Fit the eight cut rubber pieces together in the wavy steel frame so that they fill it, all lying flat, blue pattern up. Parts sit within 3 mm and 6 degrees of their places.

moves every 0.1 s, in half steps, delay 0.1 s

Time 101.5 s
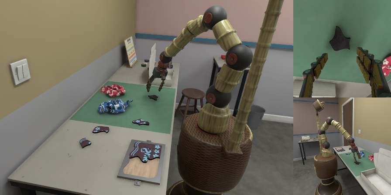C526 R524649590479594527405487471079e585516506

R502510496488500491500
R501522495476500484500
R500532496468500477500
R500538496467500475500
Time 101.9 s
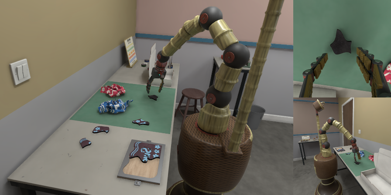C526 R524653589489599513404493473079e579519515

R500536496473500479500
R501526495483500487500
R503516494
R502508496497502499500
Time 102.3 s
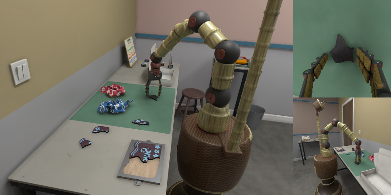C526 R523659589500600500404500473079e572523524

R502506496500502500483
hold
hold
hold
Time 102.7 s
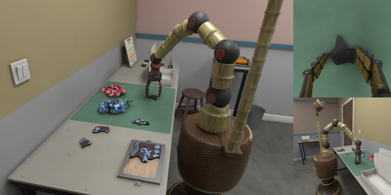C526 R523661589500600499403500474078e571524525

hold
hold
hold
hold
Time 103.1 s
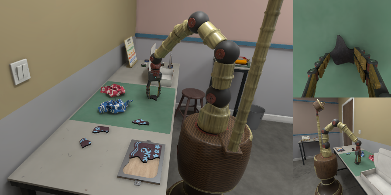C526 R523660589500600499403500474065e571524525

hold
hold
R503490498
R503478498
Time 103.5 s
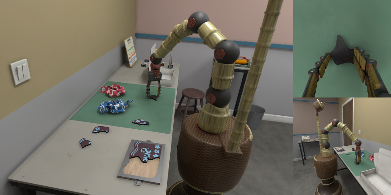C526 R523660589500600499403500474064e572524525

R506462503500498500500
R514452508500494500500
R532450523500486500500
R554454536500476500500
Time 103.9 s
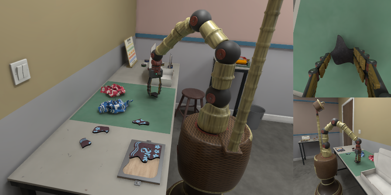C526 R525653590500600499404500471064e573522523

R579462556500464500500
R597468570500456500500
R605464580500452500500
R607460579502452499500
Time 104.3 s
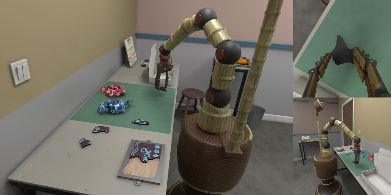C526 R544646604499600499417498444064e582519526

R606456577502454499500
R600460571501456497500
R582478561501462497500
R561500545503472498500
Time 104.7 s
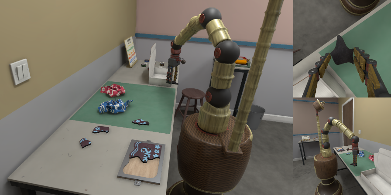C526 R561639617499600498436498424064e587519530

R538526524502484499500
R519542512502492499500
R506556503
R502560499
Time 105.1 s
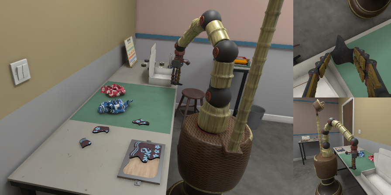C526 R568647623499600499444498417064e589523537

R501554497502500499500
R502546496
R502532499
R502518499
